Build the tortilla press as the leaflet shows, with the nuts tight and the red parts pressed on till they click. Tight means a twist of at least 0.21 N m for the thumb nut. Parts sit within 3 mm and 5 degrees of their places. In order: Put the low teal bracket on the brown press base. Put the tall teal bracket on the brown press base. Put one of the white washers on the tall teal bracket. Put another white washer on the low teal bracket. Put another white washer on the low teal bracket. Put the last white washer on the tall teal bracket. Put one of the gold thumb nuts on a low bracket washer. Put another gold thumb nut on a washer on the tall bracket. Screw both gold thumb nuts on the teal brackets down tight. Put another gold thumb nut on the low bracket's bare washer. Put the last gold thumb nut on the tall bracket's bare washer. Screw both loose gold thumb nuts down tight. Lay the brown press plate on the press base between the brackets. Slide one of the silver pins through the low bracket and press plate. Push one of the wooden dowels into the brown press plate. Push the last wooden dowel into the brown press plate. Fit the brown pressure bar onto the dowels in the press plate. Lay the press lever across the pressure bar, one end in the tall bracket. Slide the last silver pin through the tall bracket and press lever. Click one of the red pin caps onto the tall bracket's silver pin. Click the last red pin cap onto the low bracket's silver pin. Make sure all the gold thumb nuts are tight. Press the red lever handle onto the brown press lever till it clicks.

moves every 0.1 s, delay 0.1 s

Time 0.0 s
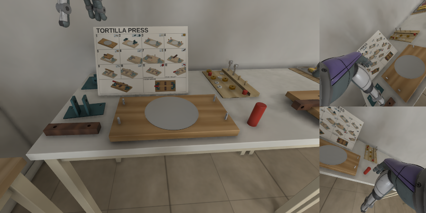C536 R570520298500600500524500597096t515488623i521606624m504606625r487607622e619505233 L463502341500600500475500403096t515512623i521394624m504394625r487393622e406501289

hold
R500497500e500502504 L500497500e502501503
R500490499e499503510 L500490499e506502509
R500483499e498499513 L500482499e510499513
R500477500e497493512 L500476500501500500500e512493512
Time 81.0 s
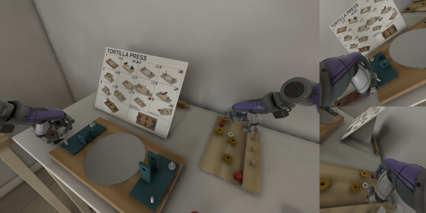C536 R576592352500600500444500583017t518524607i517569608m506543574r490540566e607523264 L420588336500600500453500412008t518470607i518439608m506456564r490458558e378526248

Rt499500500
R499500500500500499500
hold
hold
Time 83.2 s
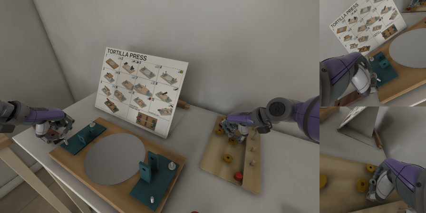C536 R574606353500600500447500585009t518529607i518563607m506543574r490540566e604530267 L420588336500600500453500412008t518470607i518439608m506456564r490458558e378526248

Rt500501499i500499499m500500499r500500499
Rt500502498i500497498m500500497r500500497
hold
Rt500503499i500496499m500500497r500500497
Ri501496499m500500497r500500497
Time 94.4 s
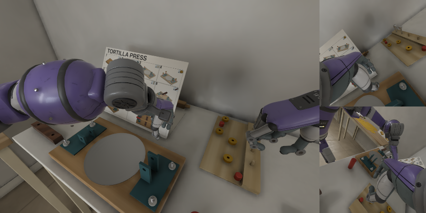C536 R562558301500600500402500521015t518525606i517568608m506543574r490541566e622513234 L508575329500600500448500414038t515479624i523425625m506426625r490460566e420538305

R531506524500519500500 L562517495e560509516
R518513514500517499500 L561518495501501499500e558512509
R508509507500510499500 L559519494501502499500e556511504
R502504502 L555520494e553510500
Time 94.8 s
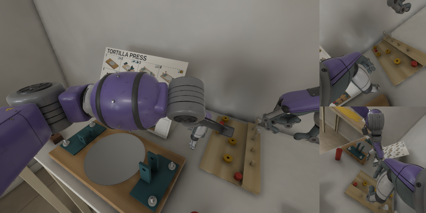C536 R576560311500600500411500547015t518525606i517568608m506543574r490541566e622514233 L535582327500600500447500415043t515482624i523424625m506424625r490460566e446542313

L547516496
R499500500501500500500 L536511498
L519506499
hold
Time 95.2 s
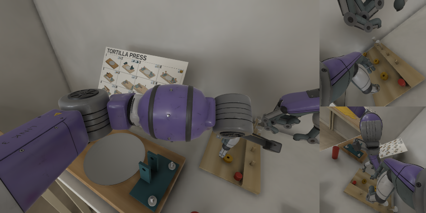C536 R576561311500600500413500549015t518525606i517568608m506543574r490541566e622514233 L556589325499600500446500416043t515482624i523424625m506424625r490460566e467545312

hold
L499501500
L500502500
L503508500500501500500
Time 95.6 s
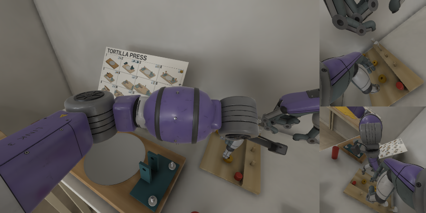C536 R576561311500600500413500549015t518525606i517568608m506543574r490541566e623515233 L557589325500600500446500416043t515482624i523424625m506424625r490460566e467545312

L505515500
L506517499
L506516499499500500500
L504514499
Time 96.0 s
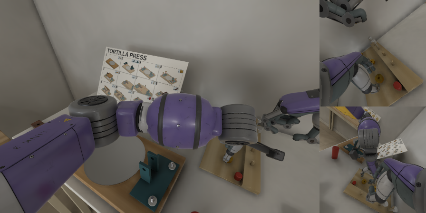C536 R576561311500600500413500549015t518525606i517568608m506543574r490541566e623515233 L558595324500600500445500416043t515482624i523424625m506424625r490460566e469548311

L502512500
L501510500e499502499
L500508500
L500503500
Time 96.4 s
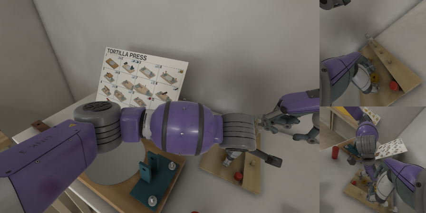C536 R576561311500600500413500549015t518525606i517568608m506543574r490541566e623515233 L560600324500600499445499416043t515482624i523424625m506424625r490460566e470551310

hold
L500500500
hold
Lt500497500i500502500m500502500
Lt500495500i500504500m500505500
Li500504500
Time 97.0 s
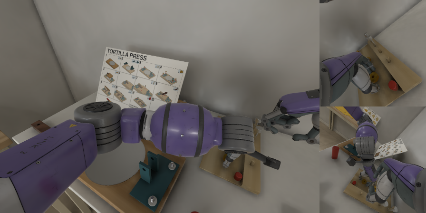C536 R576561311500600500413500549015t518525606i517568608m506543574r490541566e622515233 L560601324500600499445500416041t515481624i523425625m506425625r490460566e470551310

Lt500496500i500504500m500505500
Lt500497500i500504500m500505500
Lt500497500i500504500m500505500
Lt500497500i500504500m500505500
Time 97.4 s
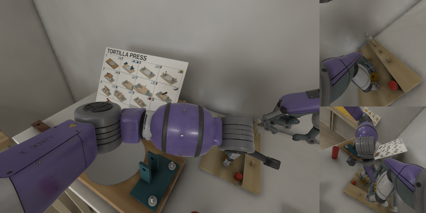C536 R576561311500600500413500549015t518525606i517568608m506543574r490541566e622515233 L560601324500600499445500416030t515476624i523430625m506432625r490460566e470551310

Lt500497500i500504500m500505500
Lt500497500i500504500m500505500
Lt500501500i500504500m500499500
Li500504500
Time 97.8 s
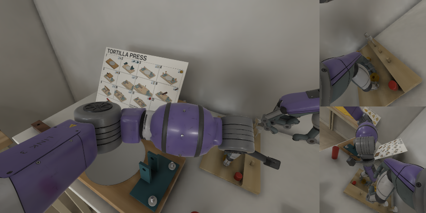C536 R576561311500600500413500549015t518525606i517568608m506543574r490541566e622515233 L560601324500600500445500416025t515475624i523434625m506436626r490460566e470551310

Lt500498500i500499500m500502499
Lt501492499i500501500m500505499r500500498
Lt501493499r500500497
Lt500495499r500500497
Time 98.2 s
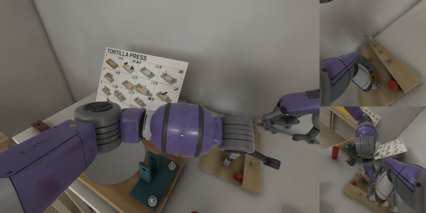C536 R576561311500600500413500549015t518525606i517568608m506543574r490541566e623515233 L560601324500600500445500416024t515474624i524435626m507436625r490460565e470551310

Li500502499r500500497
Lt500495499
Lt500493499r500499498
Lr500499498
Lr500499498
Rt500498504i499504505m500500504 Lm500504499r500499498
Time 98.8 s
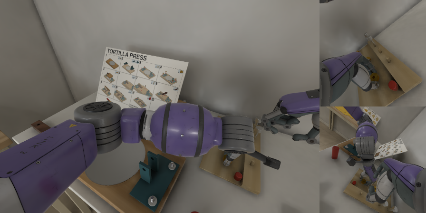C536 R576561311500600500413500549015t518525606i517568608m506543574r490541566e623515233 L560601324500600500445500416024t515474625i524435625m507436626r490459560e470551310

Rt500489514i500515515m499505523 Li499503499
Rt500475517i501529516m498529544
Rt498469512i506530509m498552544
Rt500474504i506521502m498551527
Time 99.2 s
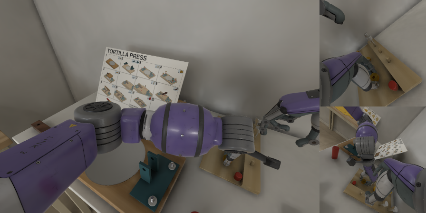C536 R576561311500600500413500549051t518508622i517591625m504557609r490541566e623515233 L560601324500600500445500416024t515474625i524435625m507436626r490458559e470551310

Rt498486499i505509499m503537507
Rt499494499m502518501
hold
Rt499499500i501500500m501503500
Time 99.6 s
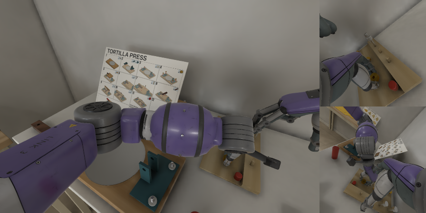C536 R576561311500600500413500549096t516488623i523606624m506605626r490541566e622515233 L560601324500600500445500416024t515474625i523435625m507436626r490458559e470551310

hold
Rt500502500i500494501m500498499 L500499500
Rt500508501i500488501m500492499 L500494500t500493498i500502500m499505498r500500499
Rt500513502i500485501m500488500 L498486500
Rt500514501i500487500m500487500 L490479503
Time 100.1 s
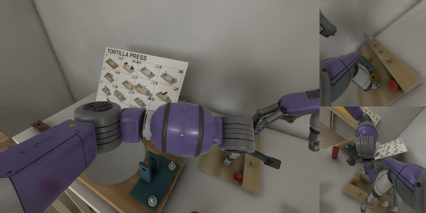C536 R576561311500600500413500549096t515489623i523599625m506603625r490541566e622515233 L560600324500600499445499416024t515474625i524435625m507436626r490458559e470551310

R500501501500501500500i500488500m500487501 L479476506t500493498r500500499
R499508509500505500500i500488500m500488500 L463479511t500492498i499503499e463487508
R498519520500510500500t500503498i500494500m500488500 L451484514r500499499e450489506
R498530533500517500500t500508500i500495500m500490500 L444489517r500499499e443492501
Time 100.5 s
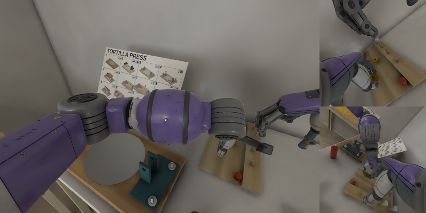C536 R576562313500600500415500552066t515504625i524582625m506587626r490541566e622515234 L550591327500600500445500416023t515474624i524435625m506436626r490458557e460546312

R498539542500523500500t500512500i500497500m500495500 L442492517500500500500e442495495
R497543546500526500500t500504500 L442495517e442494491
R497543545500527499500t500517498i499490499m500492498r500500498 L442497517e444494487
R498534537501521499500t500502500i500499500m500499500r501500500 L443498516e446495482
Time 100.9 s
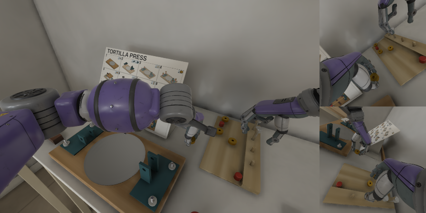C536 R575578330500600499435500576049t515513624i524577625m506578625r490541566e618516246 L525587334500600500445500416023t515474624i523435625m506436625r490457556e435543310

R498526529502515500500t500507499i500497499m500496499 L442498516e448493478
R499514516501508500500t500497501i501504501m500503501r500500501 L443499516e452493475
R500506506i500503500 L442499517e454492472
R500500501501501500500 L443499517e461491472
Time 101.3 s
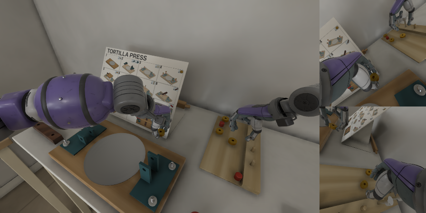C536 R574590342500600499454501589039t515520624i523574625m506574625r490541566e612517256 L500586341500600500445500416023t515474624i523435625m506436625r490457556e413540301

Ri500501500 L443499517e465491471
L442499517e468491470
L442500517
L441499517t499492499m500506498r500500499
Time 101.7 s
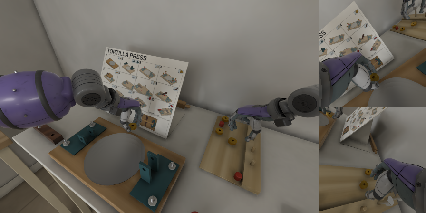C536 R574590342500600500455500589044t515517625i524577625m506576625r490540566e612517256 L475586348500600500445500416023t515474624i523435625m506436626r490457556e397537288

L442499516
L445498515
L448497515
L455497513
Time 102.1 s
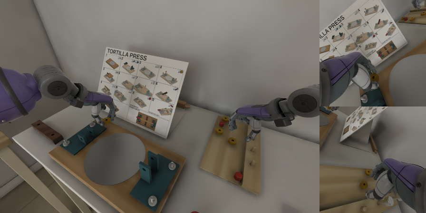C536 R574590342500600500455500589044t515517625i524576625m506576625r490540566e612517256 L450586355501600500445500416023t515474625i523436625m506437626r490457556e389534277

L466498510
L481499506
L493499502501499501500
hold
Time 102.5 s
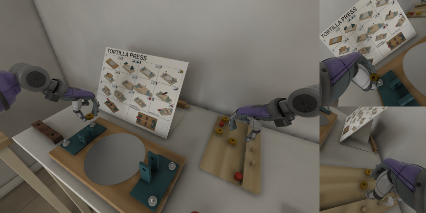C536 R574590342500600500455500589044t515517625i524576625m506576625r490540566e612517256 L435585359501600500445500416023t515474625i523436625m506436626r490457556e387533274

hold
R497508500
R494516501
R494517501
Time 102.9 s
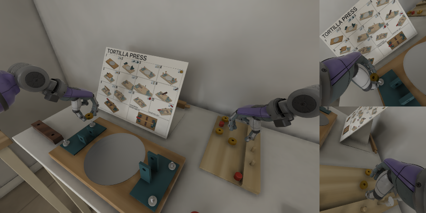C536 R573591342500600500455500589044t515517625i524576625m506576625r490540566e612518257 L434585359500600501446500416023t515474625i523436625m506436626r490457556e386533274

R495516500500500499500
R496514500
R497512500
R499509500
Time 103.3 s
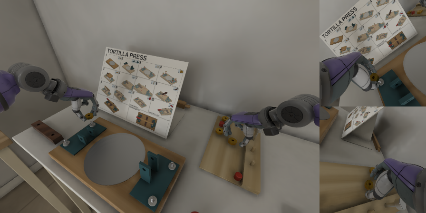C536 R571598343500600500455500589044t515517625i524576625m506576625r490540566e610520259 L434585359500600501446500416023t515474625i523436625m506436626r490457556e386533274

R500507500e501508500
hold
hold
hold
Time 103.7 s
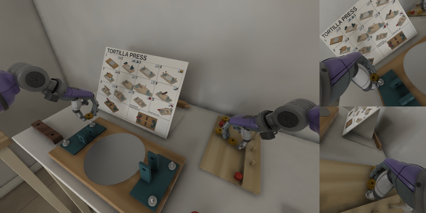C536 R571601342500600500455500589044t515517625i524576625m506576625r490540566e610522260 L434584359500600501446500416023t515474625i523436625m506436626r490457556e386533274

R500500500
Rt500504500i500497500m500497500
Rt500506500i500495500m500495500
Ri500495500m500495500
Rt500505500i500495500m500495500
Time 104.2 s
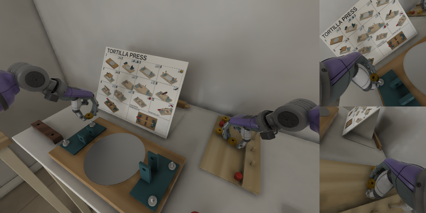C536 R571601343500600500455500589036t515522625i524573625m506573625r490540566e610522260 L434584359500600501446500416023t515474625i523436625m506436626r490457556e386533274

Rt500505500i500495500m500495500
Rt500505500i500495500m500495500
Rt500505500i500495500m500495500
Rt500505500i500495500m500495500
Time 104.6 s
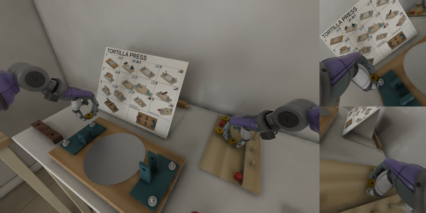C536 R571601343500600500455500589024t516527625i524566626m506566626r490540566e610522260 L434584359500600501446500416023t515474625i523436625m506436626r490457556e386533274

Rt500501500i500499500m500499500
Rt500506498i500498499m500498499
Rt500511497i499496499m500496498r500500497
Ri499496499
Ri499495499m500495498r500500497
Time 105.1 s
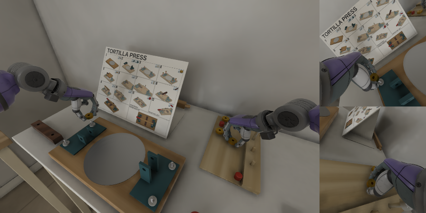C536 R571601342500600500455500589023t515528625i524566625m506566626r490541565e610522260 L434584359500600501446500416023t515474625i523436625m506436626r490457556e386533274

Rr500500497
hold
Rt501510498r500500497
hold
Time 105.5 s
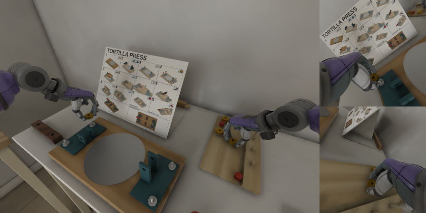C536 R571601343500600500455500589022t515528625i524565626m506566625r490541561e610522260 L434584359500600501446500416023t515474625i523436625m506436626r490457556e386533274

R500499500r500501497
R500493500
R498484499500499500500
R490475495500496500500r500501498
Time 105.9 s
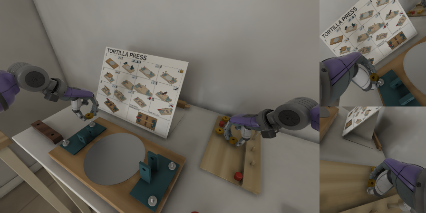C536 R571599342500600500455500589022t515528625i524565626m506566625r490542558e610522259 L434584359500600501446500416023t515474625i523436625m506436626r490457556e386533274

R480471491500492500500
R466476484500489500500 L500500500
R452483478500486500500e494487503
R445491474499486500500e492486507
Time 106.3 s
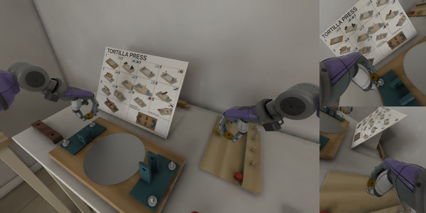C536 R559588337501600500443500582022t515528625i524565626m506566625r490542556e611517258 L434584359500600501446500416023t515474625i523436625m506436626r490457556e386533274

R445495473499486501500e488489512
R444498473500486501500
R444499473500487500500
R444498474500487500500
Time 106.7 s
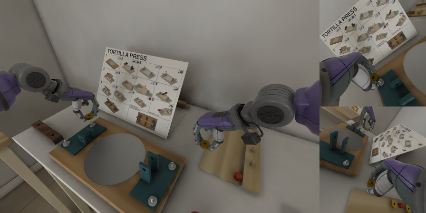C536 R535587325500600500427500568022t515528625i524565626m506566625r490542556e606513262 L434585360500600501446500416023t515474625i523436625m506436626r490457556e386533274

R449497476500488501500e478493519
R457497479499491501500
R470496485499494500500
R484497492
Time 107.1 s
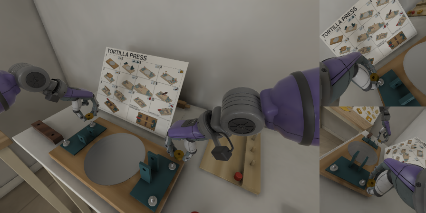C536 R514585315501600500417501556022t515528625i524565626m506566625r490542556e596509271 L434585359500600501446500416023t515474625i523436625m506436626r490457556e387533274

R495499497500499501500
R500500500
hold
R500501500 L500501500
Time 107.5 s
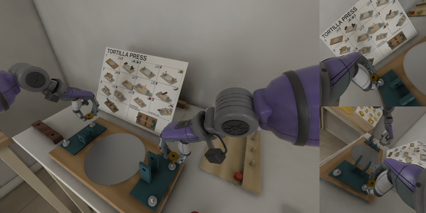C536 R512585314500600500416500555022t515528625i524565626m506566625r490542556e595509272 L434585359500600501446500416023t515474625i523436625m506436626r490457556e386533274

R500505498 L500505498499501499500
R501508497 L500508497
R501508498 L499508499
R500505500 L500506500
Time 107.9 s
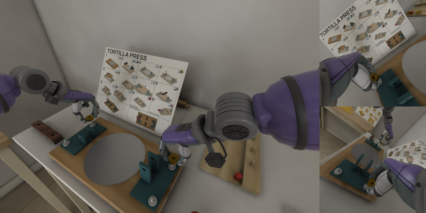C536 R512587313500600500416500555022t515528625i524565626m506566625r490542556e596510272 L434587359501600500445500416023t515474625i523436625m506436626r490457556e386533274

R499504501 L500504501
R499503502 L500503502
R499503502 L500503502
R499502501 L500503502
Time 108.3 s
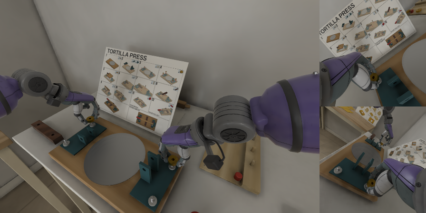C536 R512589314500600500416500555022t515528625i524565626m506566625r490542556e595512272 L434589359501600500445500416023t515474625i523436625m506436626r490457556e387534274

R500503500 L500503501
R500505500 L500503500
Lt499491498i500502500
L500501499
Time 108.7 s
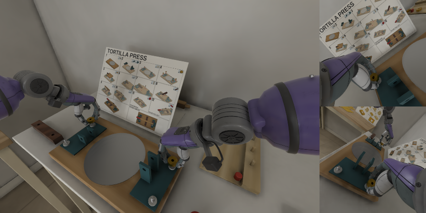C536 R512590314500600500416500555022t516528625i524565626m506566625r490542556e595512273 L434590360501600500445500416023t515474625i523436625m506437626r490457556e387534274

hold
hold
R500502500t501511497i499495498m499495498r500501500 L500502501t500490497m500507497
R500503500t501513496i499494498m499494498 L500503501t500488497i499503499
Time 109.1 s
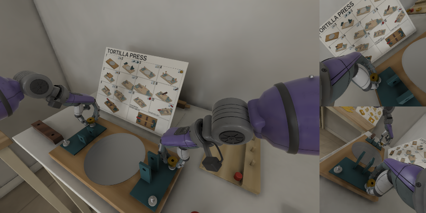C536 R512590314500600500416500555022t516528625i524565626m506566625r490542556e595513273 L434590359501600500445500416023t514474625i524436625m506436626r490457556e387534274

R500504500 L500504500
R500504500500502500500m500494498 L500503500500503500500t501489497
R500503500500514500500e505516500 L501502500500515500500e501501500
R501502500500528500500e509531499 L501501500500528500500
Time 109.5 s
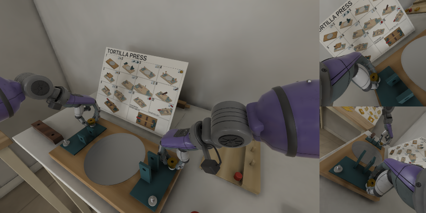C536 R512592314500600500418500558022t516529624i524565625m506565625r490543556e595514273 L434592360501600500441500419023t515473624i523436625m506437625r490457556e387535275

R501502501500536500500 L501501500499536501500e511504516
R501501501500544500500 L501501500499543501500
R501501501500551499500 L501501499500550500500
R501501500501553499500 L501501499500552500500
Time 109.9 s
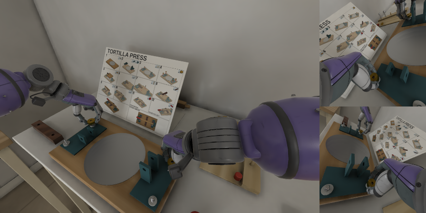C536 R512592314499600499464500593022t516529624i524565625m506565625r490543556e595524275 L434592359500600499407499464023t515473624i523435625m506437625r490457556e392537282

R501501500501550500500e463512522 L501501499500550500500
R501501500501531500500 L502501499500531500500
R501501500500513499500 L501501499500512501500
hold
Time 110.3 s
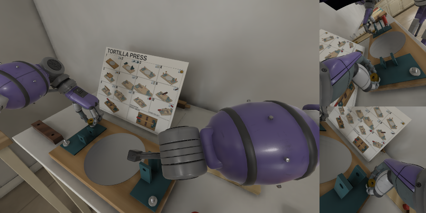C536 R512592314499600500520500598022t516528624i524565625m506565625r490543556e582529283 L435592359501600500402501521023t515475624i523436625m506438625r490457556e406540296

hold
R501500500t500509498i500496499m500496499 L499500500t499491498m500504498
R501498500t500503500i500499500m500499500 L498498500500499500500t500497500i500501500m500501500
R501494500500498500500t500499500i500501500m500501500 L498494500501497500500t500501500i500499500m500499500
R501491500500494500500t500499500i499501500m500501500 L499490500501494501500t500502500i500499500
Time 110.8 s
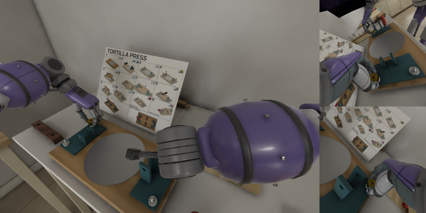C536 R512591314500600500521500598023t516527625i524565625m506565625r490543556e581529283 L434591359501600500402501521023t515474624i523436625m506436625r490457556e406540296

R500489499500486500500t500499500i500502500m500502500 L499488500500485501500i500499500m500500499e485492488
R500490499500479500500m500502500 L499490500500478500500e479492481
R500494500500485500500t499499500r500499503 L499495500500485499500t500499500i500498500m500496500r500502504
Ri500501500m500501500r500498506 L500499500500494499500i500498500r500501505
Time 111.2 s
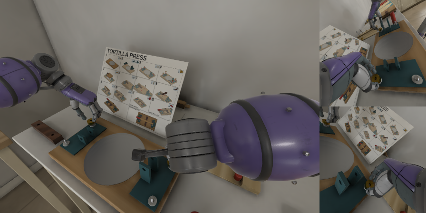C536 R512587314500600500502500600027t516525625i524567625m506567625r490543556e586526281 L434587359500600500400500501026t515476624i523435625m506436625r490457556e400537291

R500500501500499500500r500497507 L500501500500499500500r500501506
Rr500498506 L500501500i501499500r500501506
Rr500499504 Lr500501505
R500500500500497500500t499504500i500497500m500497500r500500503 L500500500500497500500t500497500i500503500m500502500r500501504
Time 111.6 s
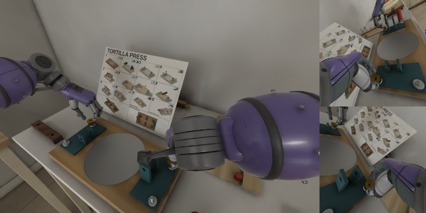C536 R512587314500600500497500600028t516525625i524568625m506568625r490540563e587525280 L434587359500600500400500496028t515475624i523433625m506432625r490459562e398537290

R500501500500483500500t499506500i500495500m500495500 L500501500500482500500t500495500i500505500m500504500
R500502499499467500500t500506500i500495500m500495500e525495484 L500501500500465500500i500505500m500504500
R501501499499458500500t500506500i500495500m500495500 L500500499500456500500t500496500i500505500m500505500
R501500500500458500500t500506498i499497499m500497499 L500500499500456500500t500496500m500504500
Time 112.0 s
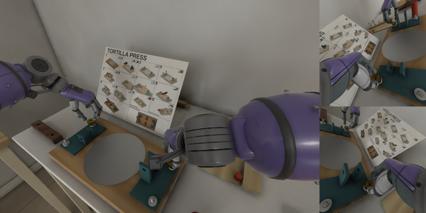C536 R512587313500600499464501593017t515531625i524563625m506563625r490540566e595524275 L434587359499600500408499461019t515471624i524437625m506436625r490460566e391535280

R500503500500459500500t502518494i498491497m500491496r500500498e513492489 L500502500501458499500m500504500
R500504500500463501500t500504499i500498500m500498500r500500499e505487494 L500504501501462499500t500497499i500502499m500502499
R500505501500487501500t501510497i500495499m500495499r500500498e502502498 L500505500500485499500t500501500i500501500m500501500
R500506500500518500500t501514494i499493497m500493497r500500497e501529501 L500506500500515500500t500496499i500503499m500502499
